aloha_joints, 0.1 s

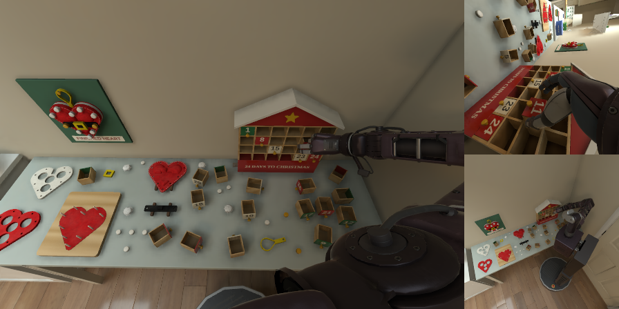R joints 39 95 -83 93 12 21 8, 399 -465 993, 59 -27 -76, 43 90 1, 61, tips 13 3 105, 20 76 106, 5 76 106, -8 34 52, -18 33 48. Torso joints 807. Base. Head -26 52. Camera 118 -37 1521, 56 -27 -78, -44 -90 0
[0.681, 1.652, -1.445, 1.627, 0.208, 0.365, 0.147, 0.75, 0.013, 0.003, 0.105, 0.020, 0.076, 0.106, 0.005, 0.076, 0.106, -0.008, 0.034, 0.052, -0.018, 0.033, 0.048, 0.807, 0.000, 0.000, 0.000, -0.451, 0.902]

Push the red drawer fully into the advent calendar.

[0.775, 1.672, -1.614, 1.645, 0.595, 0.392, -0.311, 0.74, 0.012, 0.003, 0.105, 0.020, 0.076, 0.106, 0.005, 0.076, 0.106, -0.008, 0.034, 0.054, -0.018, 0.033, 0.050, 0.807, 0.000, 0.000, 0.000, -0.449, 0.901]
